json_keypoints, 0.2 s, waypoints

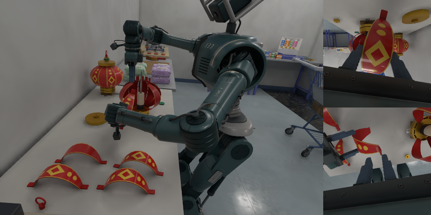R 437 36 1073, 0 0 -100, -1 -100 0, 22. L 460 114 934, 3 -90 -44, 97 -9 24, 61. Base. Camera 322 871 1319, -3 -91 -41, -100 0 8
{"right": {"points": [437.4, 36.9, 1193.0, 437.3, 57.6, 1072.9, 437.1, 15.3, 1073.1]}, "left": {"points": [456.8, 221.9, 986.5, 499.3, 110.5, 943.9, 421.0, 117.4, 924.7]}, "base": [0.0, 0.0, 0.000]}

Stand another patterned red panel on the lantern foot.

{"right": {"points": [436.9, 37.0, 1192.8, 437.0, 58.0, 1072.7, 436.8, 15.7, 1072.8]}, "left": {"points": [442.6, 223.7, 979.4, 480.4, 108.4, 945.9, 404.4, 109.7, 942.0]}, "base": [0.0, -0.1, 0.000]}
